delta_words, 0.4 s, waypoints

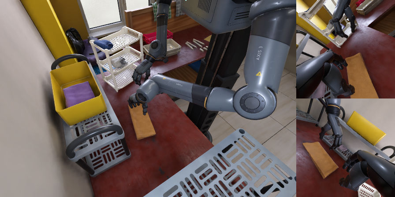R -54 606 666, -13 98 -17, -76 -21 -62, 28, tips 17 24 123, 26 69 125, 6 69 124, -15 69 121. L -60 626 479, 0 99 -12, 56 -10 -82, 62, tips 17 -7 123, 27 -86 125, 6 -86 124, -16 -86 121. Base. Camera 743, -2 75 66, 100 3 0

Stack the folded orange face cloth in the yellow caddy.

R right 0 open 1t500500500i500500500m500500499r500500500 L left 6 down 92 away 5 tipaway 8 cw 17 tipright 1 close 1t500500500i500500500m500500500r500499500 B500500500
